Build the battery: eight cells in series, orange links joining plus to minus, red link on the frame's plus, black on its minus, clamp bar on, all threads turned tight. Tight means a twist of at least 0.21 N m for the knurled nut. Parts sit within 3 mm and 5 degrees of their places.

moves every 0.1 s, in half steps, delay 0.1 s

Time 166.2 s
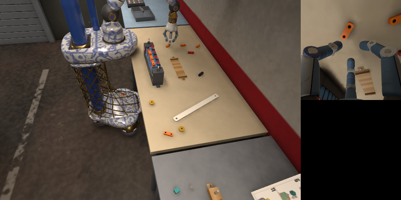C548 R543671557499600499579500438040t500472647i524514647m476514647e491546550

B500511500
B500506500
hold
hold
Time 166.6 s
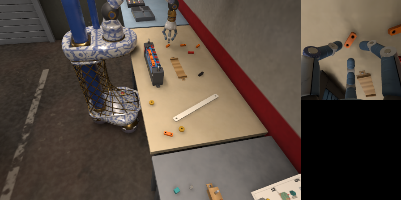C548 R542671563499600499579500438040t500472647i524514647m476514647e490546556

hold
hold
hold
hold
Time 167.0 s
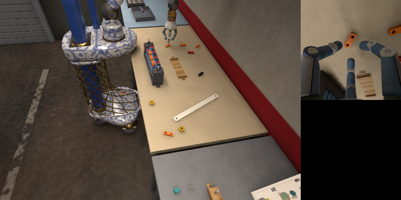C548 R542671562499600499579500438040t500472647i524514647m476514647e490546556

R500508500
R501518498
R503530497
R503540497
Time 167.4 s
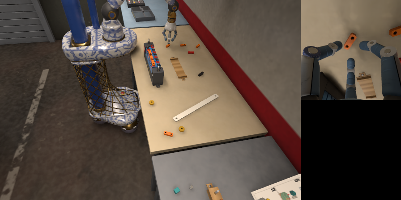C548 R542673562499600499579500438040t500472647i524514647m476514647e491547556

R502540499
R500532500t500504500i497498500m503498500
R498522499t500506500i495497500m505497500
R500514500501500498500t500506500
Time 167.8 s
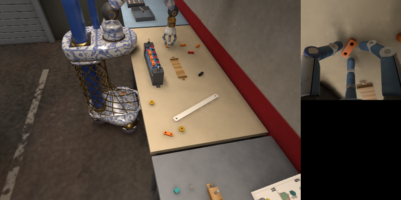C548 R543681562499600499579500438036t500474647i523513647m477513647e496552557

Rt500506500i495497500m505497500
Rt500506500i495497500m505497500
Rt500506500i495497500m505497500
Rt500501499i495497499m505497499
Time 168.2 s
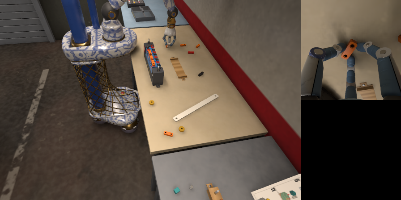C548 R543683562500600499579500438024t500481648i518510647m483510647e497553557

Ri497498499m501499499
Rt500507497i496496497m505496497
Rt500511496i493495496m508494496
Rt500513495i490493495m511492495
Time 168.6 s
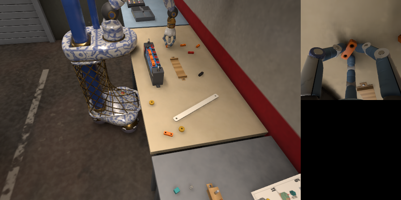C548 R543683562500600499579500438020t500481647i515509646m485510646e497553557

R499500498i491493495m509492495
R494494492500498500500t500511496i493492496m506492496
R488484486500494500500i496492496
R479470473501486502500
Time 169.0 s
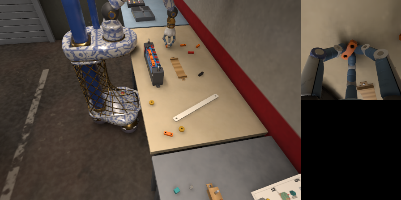C548 R542682561500600499579500439015t500482647i511509645m489509646e497552556

R469454457501480502500
R460442446501474502500i493494496m507493495
R452434437501470504500
R449430433503468505500
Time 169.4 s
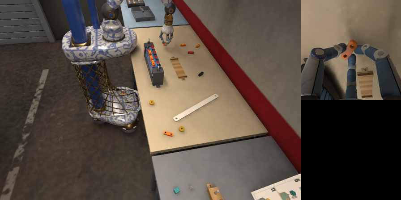C548 R534671551498600501588502453015t500482647i511509645m490509645e489544549

R447430432503468505500
R447430432500468506500
R447430432498468506500
R446432429500466506500
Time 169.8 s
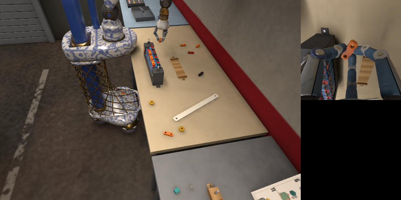C548 R522656536495600502597505476014t500482647i509509644m490509645e472535539

R445436427500466506500t500511495i496493497
R446448429498468508500
R449460433498468508500
R457482443498472506500
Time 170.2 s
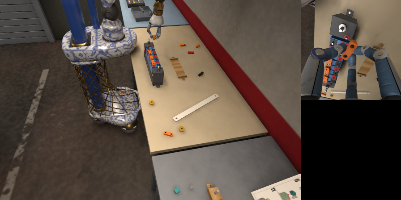C548 R510643521492600500600508501014t500482647i509509644m490509644e455530537

R466502454498478506500
R476522468499486504500
R485538481499492502500
R493534489499496502500
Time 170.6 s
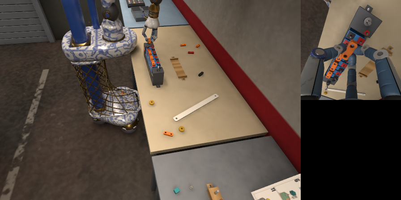C548 R503645512489599499598511516014t500482647i509509644m490509644e452529536

R497522497i496492497m505492497
R498512499
hold
Ri495493496m506493496
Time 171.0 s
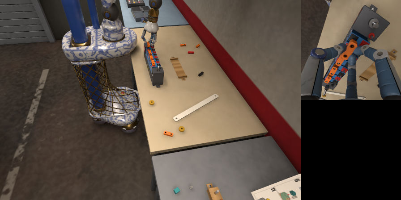C548 R502650512488599499598512517013t500482647i510509645m491509645e456530534

hold
R502500501
R500508500499498498500
R500518500499496496500
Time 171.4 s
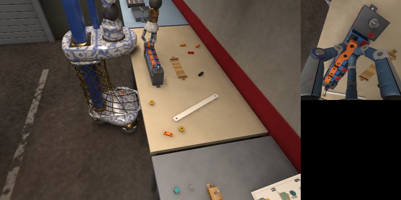C548 R502650512489599499598511517013t500482647i509509644m491509645e456530534

R500522500
R500524500
R500520500498500499500
R498514499
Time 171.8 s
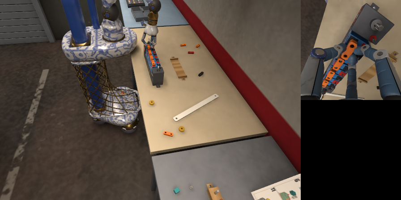C548 R502655512490599498598510518013t500482647i509509644m491509645e459531534

R500508500
hold
hold
hold
R500502500t500506498i498497499m502496499
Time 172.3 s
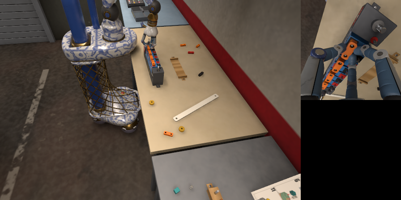C548 R502657512490599497598510518013t500482647i509509644m491509645e461531533

Rt500501500i499500500m501500500
Rt500499500i501500500m499500500
Rt500498500i502500500m498500500
Rt500498500i503501500m498501500
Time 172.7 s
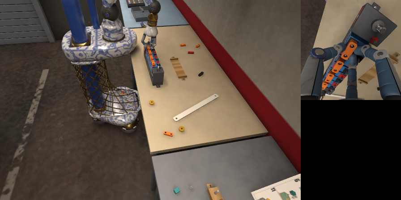C548 R502657512490600497598510518016t500480648i510510644m490510645e461531533

Rt500498499i503501500m497501500
R500488500t500496499i507502501m493502501
R503474503500498500500t500500499i505500501m495500501
R510460509502492501500t500496499i509503501m491502501
R520454516502486501500t500495500i508503501m491503501
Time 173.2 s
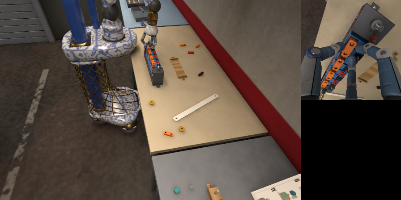C548 R502654512491600497598510519025t500477647i516511645m485511646e459530534

R537462530502476499500t500495500
R552478543502466499500i504501501
R567500556504456499500
R578518565507446498500
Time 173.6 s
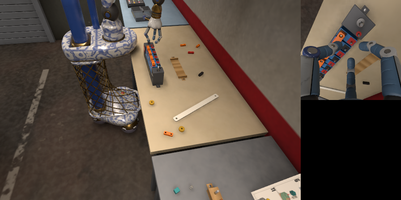C548 R510646518492600497593509536039t500472647i523514646m477514647e457530536

R582528568507444498500
R586534570505442497500
R584536569505442497500
R584536569506444495500
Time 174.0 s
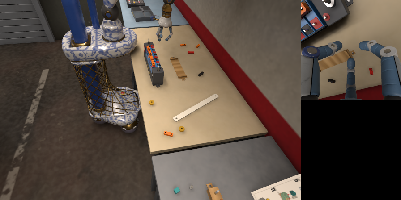C548 R528652532493600498570507571040t500472647i524514647m476514647e472535537

R586536570506444495500
R586536570504442495500
R584536569504442495500
R584536567504444495500
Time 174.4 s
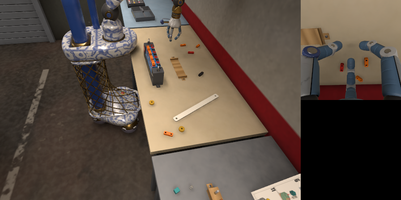C548 R547659547495600498533503594040t500472647i524514647m476514647e489544539

R581534564504446495500
R573532557504452495500
R561526548502460494500
R548520535501470496500
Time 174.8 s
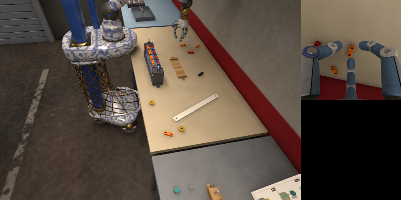C548 R564667562498600499493501600040t500472647i524514647m476514647e503556542

R532514524501478496500
R519508514501486498500
R508502507501494498500
hold
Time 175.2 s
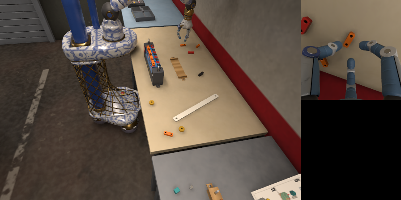C548 R572670567499600499475501597040t500472647i524514647m476514647e508563544

hold
hold
R501508498
R501518498
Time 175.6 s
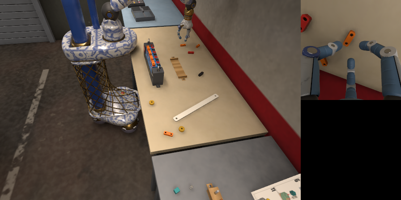C548 R572670568500600499475501597040t500472647i524514647m476514647e508563545

R499532498
R499544498
R498542499
R500534500t500503500i497499500m502498500
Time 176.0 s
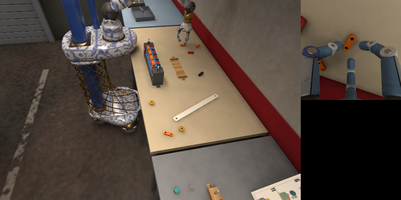C548 R572677567500600499475501597040t500472647i524514647m476514647e511567545

R500524500t500505500i496497500m504497500
R500514500t500505500i496497500m504497500
R498508499t500505500i496497500m505497500
Rt500505500i495498500m505497500
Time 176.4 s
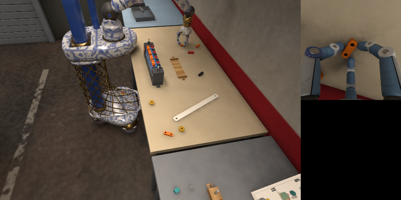C548 R572683567500600499475501597032t500476647i521512647m479512647e513570545

Rt500505500i495498500m505498500
Rt500505500i495498500m505497500
Rt500500499i495497500m501500500
Ri495496499
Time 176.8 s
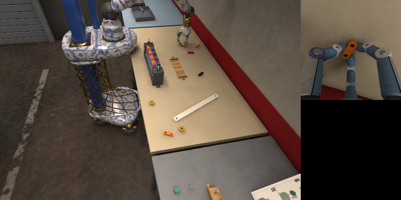C548 R572683567500600499475501597022t500481647i516510647m484510647e513570545

Rt500500499i495496499m499500499
Rt500504499i498498499m504497498
R501498498t500508497i495497497m508494496
R499488498500502500500t500511496i492494495m512493495
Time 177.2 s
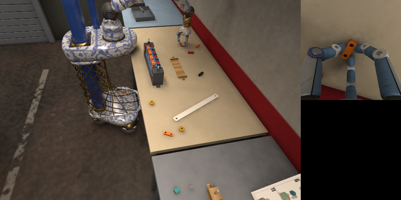C548 R572683567500600499475501597020t500479647i513508647m484510646e513570545

R493474494500506500500t500511496i492493495m509494496
R479456479498516499500m506494497
R463444462498528499500t500509496i495493496m503493498
R445440446498542501500i495492496
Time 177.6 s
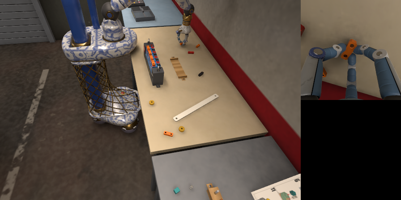C548 R570678565500600498481501598014t500481647i510508645m490508645e509565544

R433444432498554501500
R427448424498560501500t500510496i493494496m506494496
R424454421497560503500
R420458419496562505500
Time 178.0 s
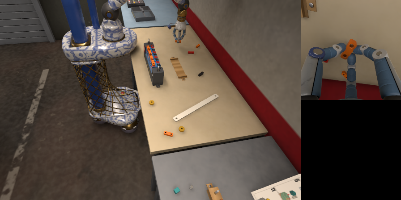C548 R556665551500600497519503598013t500480647i510508645m490508645e496549540

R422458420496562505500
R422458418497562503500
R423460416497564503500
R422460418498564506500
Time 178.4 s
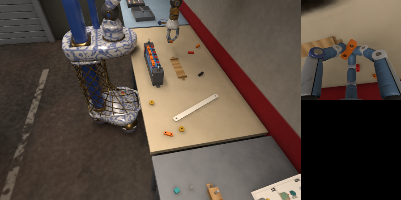C548 R538656533497600496562505579012t500481647i508508645m491508645e480538537

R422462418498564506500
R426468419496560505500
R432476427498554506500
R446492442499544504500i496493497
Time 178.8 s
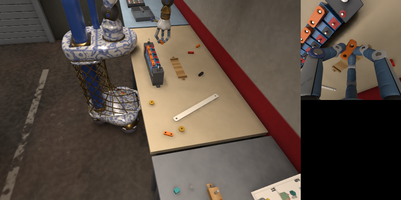C548 R521648516494600498591507541012t500481647i508508645m491508645e466532534

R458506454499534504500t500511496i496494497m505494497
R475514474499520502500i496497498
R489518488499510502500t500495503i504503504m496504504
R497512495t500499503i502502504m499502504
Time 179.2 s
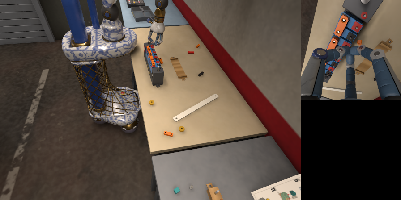C548 R512648507492600500598508517000t500490643i506503643m493503643e462532533

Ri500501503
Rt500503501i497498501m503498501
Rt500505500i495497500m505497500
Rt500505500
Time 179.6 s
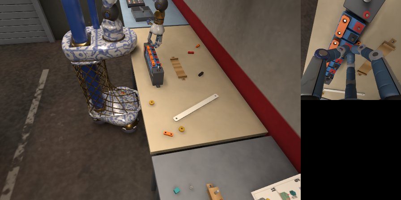C548 R511650506491600500598509515003t500489647i507504647m492505647e464532532

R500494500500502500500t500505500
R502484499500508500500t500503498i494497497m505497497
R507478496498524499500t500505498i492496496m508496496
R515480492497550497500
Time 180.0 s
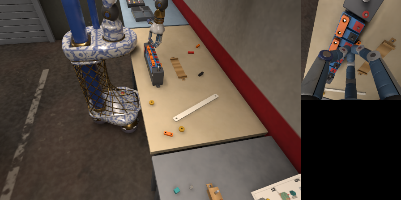C548 R512648506491600500599509513000t500492647i506504648m493504648e463532532

R520484489495572496500t500502499i496498497m505498497
R525492487493586496500t500486501i510506500m490506500
R527500485493592496500t500467501i523513500m476514500
R527506485495594496500t500466500i532519500m472516500
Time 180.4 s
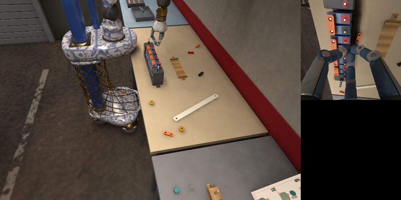C548 R516645504493600500593506463003t500489647i508504647m492504647e464532533

R525508485495594496500t500478498i527516499m473516499
R526510483495594496500t500488498
R526510483497592497500
R527512481497592495500
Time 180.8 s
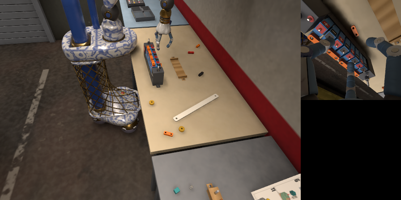C548 R522646500495600500545502411073t500455647i539522647m462522647e470534533

R525514480495594494500
R524514482497594497500
R522518482499592498500
R522524482497592497500
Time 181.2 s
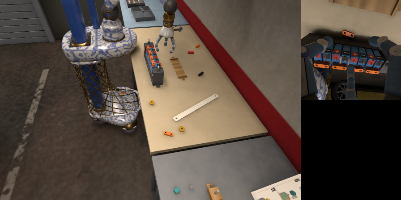C548 R528649496497600500475499403080t500452647i541524647m458524647e477537533

R520532483497588497500
R517538486499576498500
R512546489501554498500
R506552493501528498500
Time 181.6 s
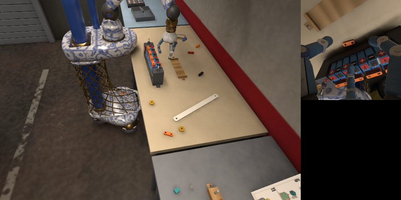C548 R532656492499600500421499438080t500452647i541524647m458524647e486542535

R501548498499510498500
R498536499
R498522499500500500500
hold
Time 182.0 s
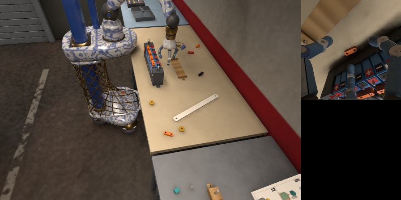C548 R533666491500600500414500450080t500452647i541524647m458524647e493547533

hold
R499498502
hold
hold
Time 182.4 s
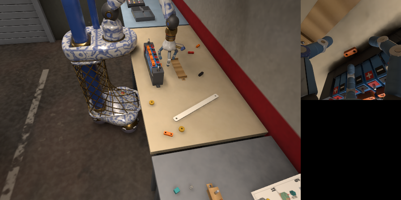C548 R533667491499600500414499449080t500452647i541524647m458524647e493548533

R500508500
R500520500
R502536501
R502546501501502498500
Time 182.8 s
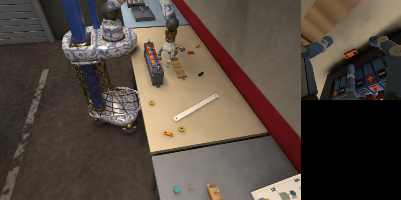C548 R533671491499600500414499449080t500452647i541524647m458524647e495549532

R501540498
R500532500
R500524500
R500514500
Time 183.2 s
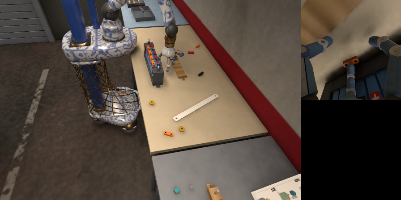C548 R533679491500600500413500450080t500452647i541524647m458524647e499553530

R500508500
hold
R511506499m500500501
R519506499
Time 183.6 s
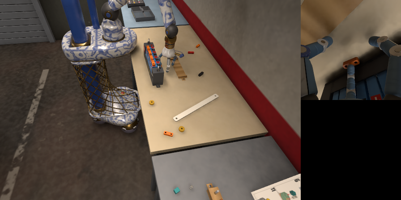C548 R533680491499600500413499450080t500452647i541524647m458525646e500554529

R523506499
R525506499m502497502
R526506497m503496502
R523506499
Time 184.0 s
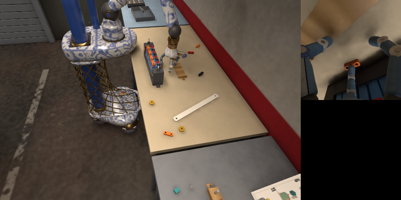C548 R538680491499600501413499450083t500452647i541524647m455528646e502556530

R517506499m506494501
R508504500m507493501
R502496501m507493501
R502484501m507494500
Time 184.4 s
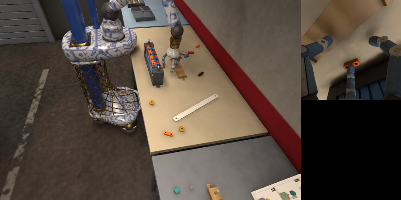C548 R540679491499600501413499450081t500452647i541524647m457525647e503558530

R502466499m503498500
R501456498m499502499
R498458499m497503499
R500464500
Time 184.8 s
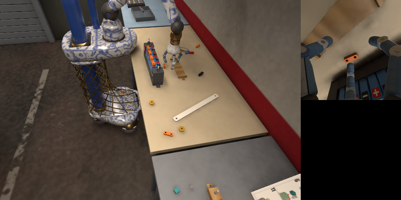C548 R541672490500600500413500450078t500452647i541524647m461522647e500554532

R501478498m498502500
R500494500
hold
hold
R493500504500508500500t500503500i498499500m502498500
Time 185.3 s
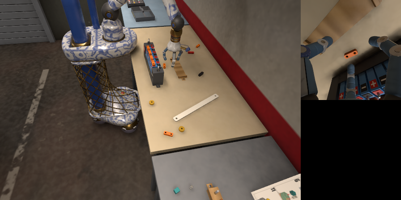C548 R541669490500600500413500450080t500452647i541524647m459524647e498551533

R485502508500520500500t500508500i493496500m507496500
R470504516500536500500t500512500i490494500m510494500
R461504519500548500500t500512500i489494500m511494500
R458504521499550502500t500512500i489494500m511494500
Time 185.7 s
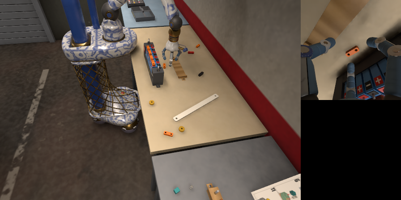C548 R537669492500600500407500464066t500459647i536521647m464521647e497550535

R463504520499546502500t500503499i496498499m504498499
R473504515500534500500t500506498i492495497m508495497
R483502507500520500500t500503500i497498500m503498500
R493500502t500503500i497498500m503498500
